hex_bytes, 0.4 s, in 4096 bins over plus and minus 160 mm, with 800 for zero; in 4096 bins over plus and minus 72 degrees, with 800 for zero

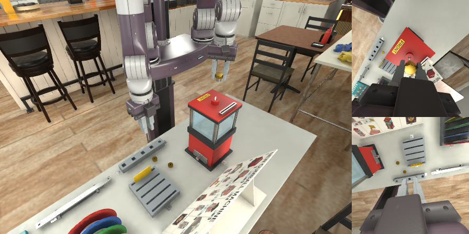R -111 438 471, 0 100 0, -75 0 -66, 17. L 159 339 648, 1 100 1, 94 0 -33, 31. Base. Camera 772, -2 64 77, 100 2 0

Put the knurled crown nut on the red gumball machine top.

800800800800800800D217587F19E88018017E5FFF800800800
